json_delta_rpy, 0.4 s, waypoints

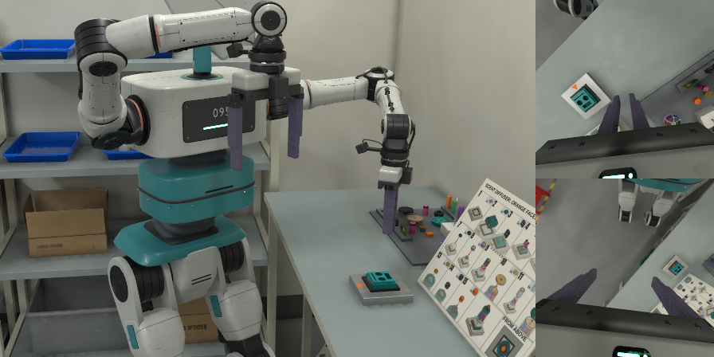R 431 -93 1165, 0 0 -100, 0 100 0, 128. L 381 347 895, 1 0 -100, -50 86 -1, 22. Base. Camera 1350 -830 1514, -74 60 -31, 62 78 1

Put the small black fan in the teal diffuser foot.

{"right": {"position": {"x": 0.0, "y": 0.1, "z": 0.2}, "rotation": {"roll": -0.1, "pitch": -0.1, "yaw": 0.0}}, "left": {"position": {"x": -69.6, "y": 97.3, "z": 2.6}, "rotation": {"roll": 0.0, "pitch": 0.4, "yaw": -27.1}}}
